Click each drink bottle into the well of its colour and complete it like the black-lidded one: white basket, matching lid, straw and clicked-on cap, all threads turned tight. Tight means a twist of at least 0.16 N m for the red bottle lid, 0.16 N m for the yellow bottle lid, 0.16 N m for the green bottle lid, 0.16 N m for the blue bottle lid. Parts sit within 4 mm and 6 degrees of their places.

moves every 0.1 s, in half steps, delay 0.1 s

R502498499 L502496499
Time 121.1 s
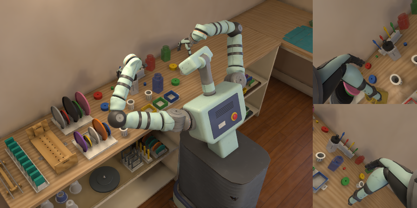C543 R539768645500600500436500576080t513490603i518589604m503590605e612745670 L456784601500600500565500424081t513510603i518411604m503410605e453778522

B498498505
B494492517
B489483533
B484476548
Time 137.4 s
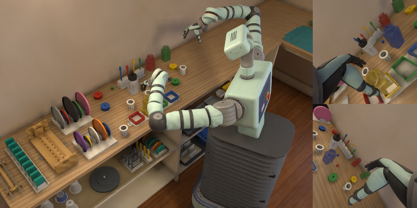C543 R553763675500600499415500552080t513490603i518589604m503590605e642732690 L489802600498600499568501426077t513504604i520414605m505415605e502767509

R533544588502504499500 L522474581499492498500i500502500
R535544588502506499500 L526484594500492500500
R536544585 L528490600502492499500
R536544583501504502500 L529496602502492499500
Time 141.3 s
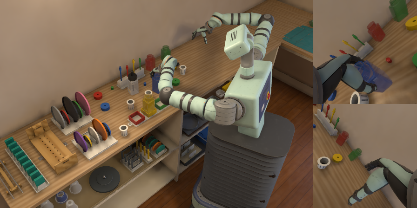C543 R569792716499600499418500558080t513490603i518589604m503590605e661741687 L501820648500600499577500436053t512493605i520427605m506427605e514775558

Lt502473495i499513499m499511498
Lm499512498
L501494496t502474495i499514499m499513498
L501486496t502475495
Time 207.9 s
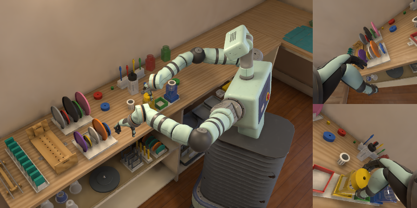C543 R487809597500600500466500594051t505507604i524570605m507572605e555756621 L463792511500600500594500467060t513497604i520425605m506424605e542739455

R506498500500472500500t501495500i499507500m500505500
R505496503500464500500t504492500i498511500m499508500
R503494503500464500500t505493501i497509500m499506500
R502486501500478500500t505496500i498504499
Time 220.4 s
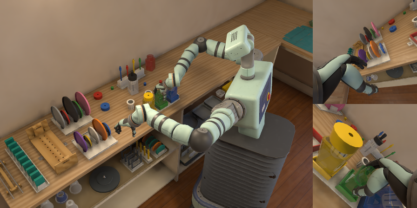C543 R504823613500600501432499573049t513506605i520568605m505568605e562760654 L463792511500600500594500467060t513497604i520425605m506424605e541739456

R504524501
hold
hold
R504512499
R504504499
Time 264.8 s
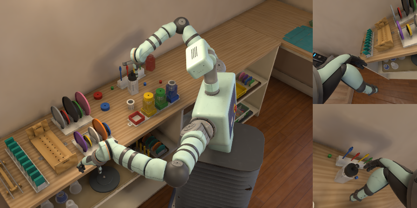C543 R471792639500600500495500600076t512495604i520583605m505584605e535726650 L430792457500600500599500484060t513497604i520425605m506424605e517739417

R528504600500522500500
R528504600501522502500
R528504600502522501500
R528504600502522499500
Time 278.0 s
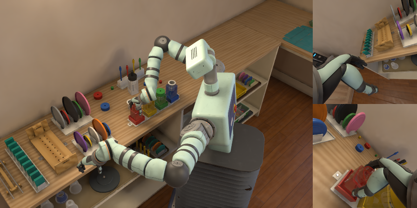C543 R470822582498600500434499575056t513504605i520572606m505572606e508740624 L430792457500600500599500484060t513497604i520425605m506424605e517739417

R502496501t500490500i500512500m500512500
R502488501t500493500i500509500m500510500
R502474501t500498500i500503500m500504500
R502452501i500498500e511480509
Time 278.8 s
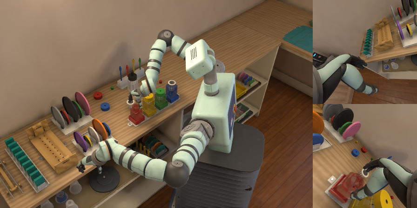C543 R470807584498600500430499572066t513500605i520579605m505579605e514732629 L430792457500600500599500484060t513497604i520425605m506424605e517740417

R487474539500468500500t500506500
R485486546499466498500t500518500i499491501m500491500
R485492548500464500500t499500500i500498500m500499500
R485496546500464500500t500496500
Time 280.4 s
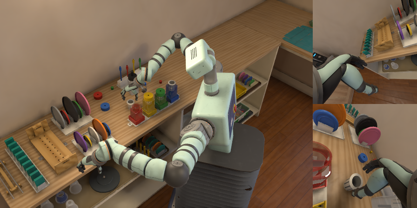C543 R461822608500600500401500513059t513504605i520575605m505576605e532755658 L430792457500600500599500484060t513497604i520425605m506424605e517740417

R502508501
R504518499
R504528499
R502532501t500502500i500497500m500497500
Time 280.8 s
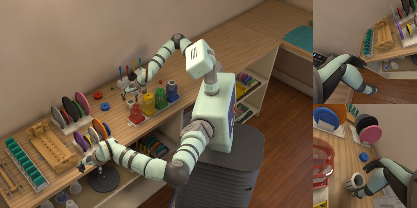C543 R461826607500600500401500513059t513504605i520575605m505576605e531758658 L430792457500600500599500484060t513497604i520425605m506424605e517740417

R502528501t500504500i500495500m500495500
R502516501i500495500m500495500
R502506501t500504500i500495500m500495500
Rt500504500i500495500m500495500
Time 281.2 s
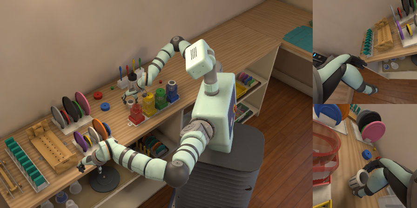C543 R461831608500600500401500513050t513507605i520570605m505570605e530761658 L430792457500600500599500484060t513497604i520425605m506424605e517740417

Rt500504500i500495500m500495500
Rt500504500i500495500m500495500
Rt500504500i500495500m500495500
Rt500504500i500495500m500495500
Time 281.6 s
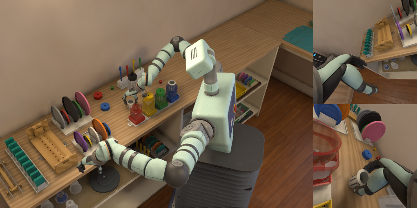C543 R461831608500600500401500513040t513512605i520564605m505564605e530761658 L430792457500600500599500484060t513497604i520425605m506424605e517740417

Rt500504500i500495500m500495500
Rt500504500i500495500m500495500
Rt500501500i500495500m500495500
Rt500502500i500499500m500499500
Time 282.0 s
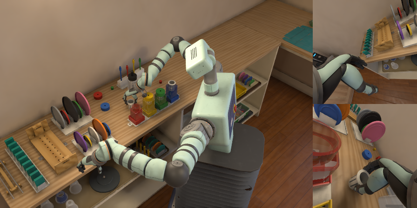C543 R461831608500600500401500513033t513514605i520559606m505559606e530761658 L430792457500600500599500484060t513497604i520425605m506424605e517740417

R502496499t500507499i499498499m500498499
R502488499t501512498i499497499m500497498e496488495
R502476501t501512498i499495499m500496498
R504454501t501512498i500493499m500494498
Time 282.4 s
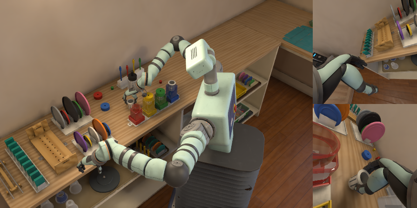C543 R461829608500600500401500513031t513516604i520560605m505560605e531759658 L430792458500600500599500484060t513497604i520425605m506424605e517739417

R504436499
R505416494500498500500
R507404488500494500500
R511404476501490502500
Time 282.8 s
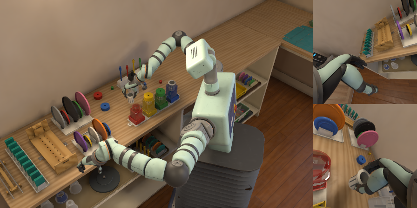C543 R461812606500600500401500511031t513516604i521559606m505559605e533749658 L430792458500600500599500484060t513497604i520425605m506424605e517739417

R516410462501486502500
R522428447501480502500
R526450436499474504500
R528472433499472504500
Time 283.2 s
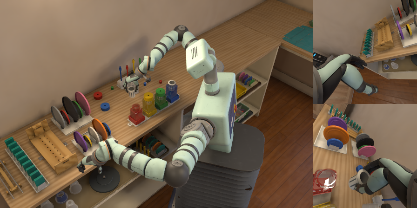C543 R465797595497600500400497496031t513516604i521559606m505559605e533742656 L430792457500600500599500484060t513497604i520425605m506424605e517739417

R526488436499474502500
R522504447499478502500e481498485
R518516461499484502500e481508487
R511516480
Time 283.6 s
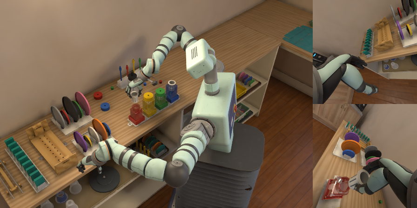C543 R469797583495600499402495480031t513516604i521559606m505559605e530741653 L430792457500600500599500484060t513497604i520425605m506424605e517739417

R507514494498496501500
hold
R502500501
hold
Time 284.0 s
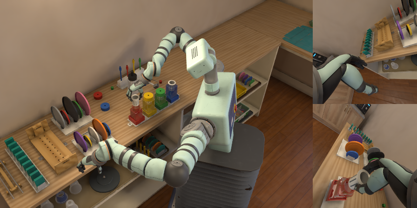C543 R470799582495600498403495478031t513516604i521559606m505559605e529743653 L430792458500600500599500484060t513497604i520425605m506424605e517739417

hold
R504504501
R505514503502500501500
R505526503
R502532501501500502500
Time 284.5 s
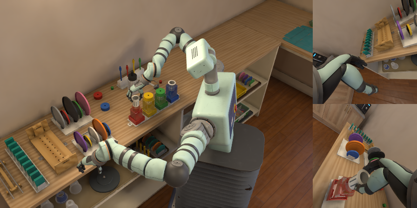C543 R470802582495600499403495478031t513516604i521559606m505559605e528745653 L430792457500600500599500484060t513497604i520425605m506424605e517739417

R502534501
R502532501
R502522501
R502512501
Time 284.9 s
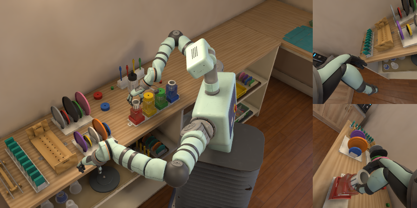C543 R470810582494600499403494478031t513516604i521559606m505559605e527750653 L430792457500600500599500484060t513497604i520425605m506424605e517739417

R502506501
hold
hold
hold
Re499524504
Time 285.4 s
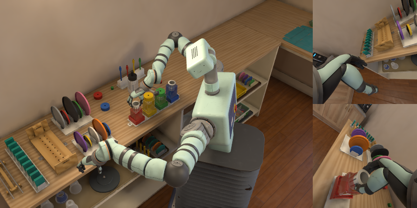C543 R470811582494600499403494478031t513516604i521559606m505559605e527751653 L430792457500600500599500484060t513497604i520425605m506424605e517739417

Re501552510
Re503566511
Re501570504
Re503562503
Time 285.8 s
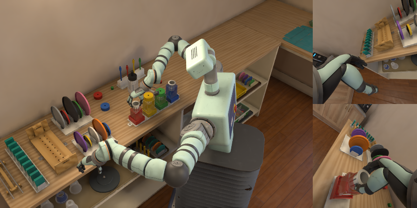C543 R470811582494600500403494478031t513516604i521559606m505559605e527763655 L430792457500600500599500484060t513497604i520425605m506424605e517739417

hold
hold
hold
R502498501500498500500t501506499i499496499m500497499
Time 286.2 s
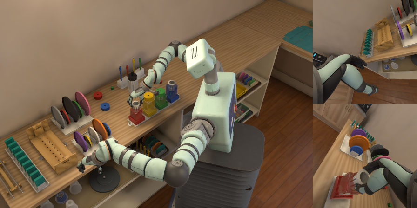C543 R470811582494600499403494478031t513516604i521559606m505559605e527767655 L430792457500600500599500484060t513497604i520425605m506424605e517739417

R502502501500496500500t500501500i500499500m500499500
R502504501500500500500t500499500i500501500m500501500
R502506501t500498500i500502500m500502500
R502508501500502500500t500497500i500502500m500502500
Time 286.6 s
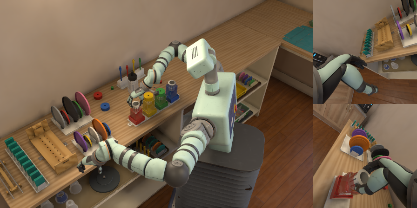C543 R470812582494600500403494478033t513515604i521561606m505561605e527767655 L430792457500600500599500484060t513497604i520425605m506424605e517739417

R502506501t500499500i500499500m500499500
R502490501t500493501i500506500m500506500
R499472504t500486501i500512500m500511500
R491458511501500502500t500482500i499517500m500516500
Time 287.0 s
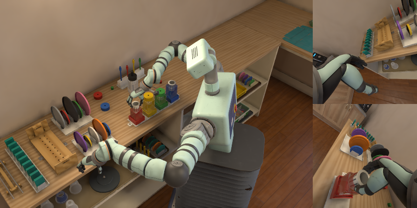C543 R470809582495600500403495478045t513509605i521567606m505567606e527766655 L430792458500600500599500484060t513497604i520425605m506424605e517739417

R479454521505500503500t500486500i499515500m500514500
R459470536509500502500t500494499i499509499
R438488550511502503500t500499500
R426504560513502502500
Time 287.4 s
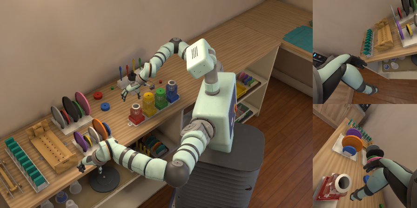C543 R461803590494600506403495478071t513497604i520581605m506580606e527762655 L430792457500600500599500484060t513497604i520425605m506424605e517739417

R425516562515500502500
R425522562515500502500
R427526562513500502500
R427530562514500504500
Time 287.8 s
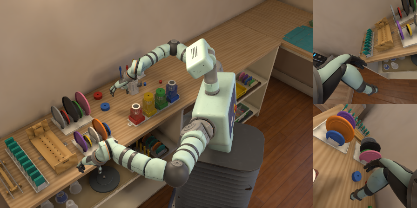C543 R443808603494599516403497478071t512498605i520582605m506581606e524765652 L430792457500600500599500484060t513497604i520425605m506424605e517739417

R427532562516502504500
R426532560516502504500
R426532560516500504500
R428534559516500504500
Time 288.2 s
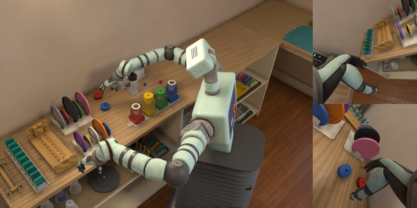C543 R427815617493596526402499478071t512498605i520582605m506581606e518770646 L430792457500600500599500484060t513497604i520425605m506424605e517739417

R430536559514502504500
R437536553513500502500
R444536544511500503500
R460534533509500503500
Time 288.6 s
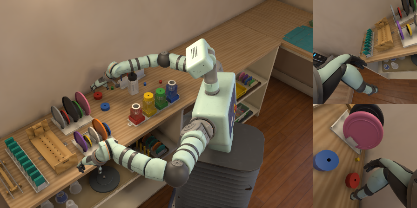C543 R412824629492593535402500478071t512498605i520582605m506581606e510775634 L430792457500600500599500484060t513497604i520425605m506424605e517739417

R474532525507500502500
R488524514
R497516505
R502508501502500501500
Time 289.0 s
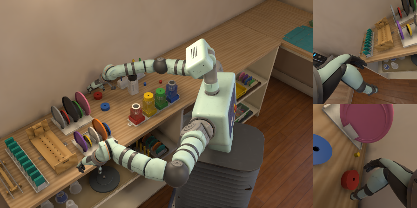C543 R408830632492592537402500478071t512498605i520582605m506581606e506778626 L430792457500600500599500484060t513497604i520425605m506424605e517739417

hold
hold
R504496501
hold
hold
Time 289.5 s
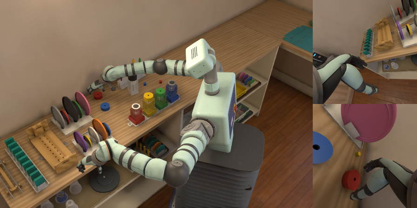C543 R407830632492592538402500478071t512498605i520582605m506581606e506778626 L430792457500600500599500484060t513497604i520425605m506424605e517739417

R506504500
R508514500
R508526500
R506530500t500502500i500496500m500498500
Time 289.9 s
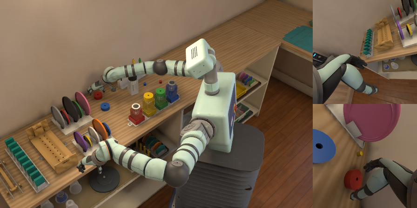C543 R408834632492592538402500478071t512498605i520582605m506581606e506780625 L430792457500600500599500484060t513497604i520425605m506424605e517739417

R504524501t500504500i500494500m500496500
R504514499t500504500i500494500m500496500
R506504500t500504500i500494501m500495500
Rt500504500i500494501m500495500
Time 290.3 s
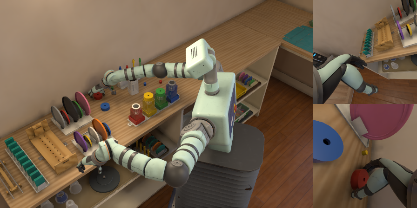C543 R408838632492592538402500478061t513502605i520575605m505576606e506782623 L430792457500600500599500484060t513497604i520425605m506424605e517739417

Rt500504500i500495500m500495500
Rt500504500m500495500
Rt500504500i500497500m500495500
Rt500501500i500495500m500495500
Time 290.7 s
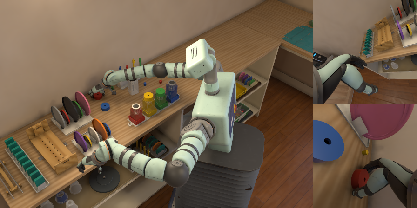C543 R408838632492592538402500478052t513505605i520570605m505570606e506782623 L430792457500600500599500484060t513497604i520425605m506424605e517739417

Rt500499500i501500500m500495500
Rt500504500i500499500m500499499
Rt501512500i500497500m500497499
Rt501519498i499493499m500494498
Ri499492499
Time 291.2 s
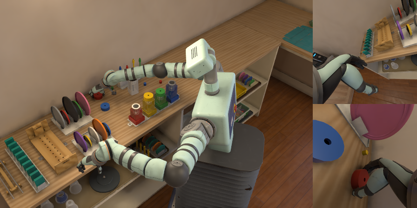C543 R408838632492592538402500478050t513507605i520569606m505569605e506782623 L430792457500600500599500484060t513497604i520425605m506424605e517739417

Rt500517498i499491499m500491498
R508496500
hold
hold
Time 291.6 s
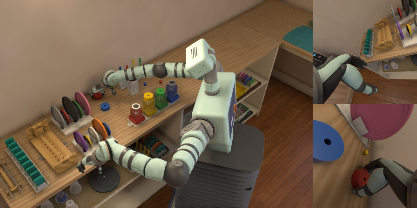C543 R408838632492592538402500478049t513508604i520569605m505569605e506782624 L430792457500600500599500484060t513497604i520425605m506424605e517739417

R506496500
hold
hold
R506484500
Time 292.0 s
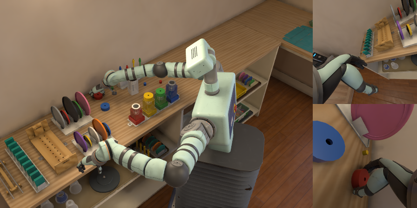C543 R408838632492592538402500478049t513508604i520569605m505569605e506782624 L430792457500600500599500484060t513497604i520425605m506424605e517739417

R508472498
R519458488498492501500
R535448477498482501500
R550448466500472500500e537476573
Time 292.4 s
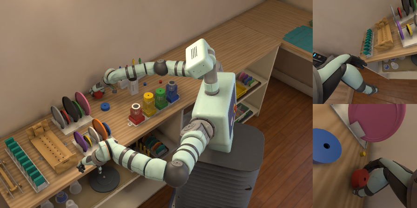C543 R410832630490592538403500474049t513508604i520569605m505569605e510779633 L430792457500600500599500484060t513497604i520425605m506424605e517739417

R561452459500466500500
R564458456500462500500
R564464456499462498500
R563468454498462499500
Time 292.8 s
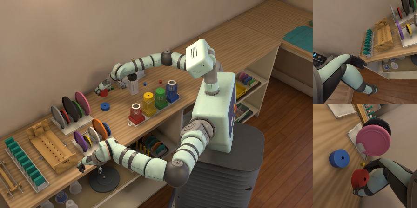C543 R422822621480592535413500451049t513508604i520569605m505569605e519775647 L430792457500600500599500484060t513497604i520425605m506424605e517739417

R561468454498462499500
R562468456499464498500
R562468456499464498500
R562468456499462498500
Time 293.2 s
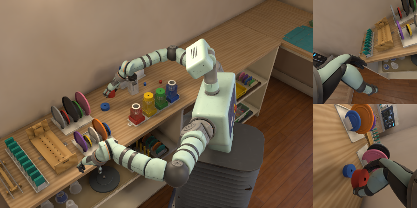C543 R435816611472592528430500429049t513508604i520569605m505569605e526772654 L430792457500600500599500484060t513497604i520425605m506424605e517739417

R562470456498462501500
R559470455498462501500
R559470455499462498500
R559468455499462498500
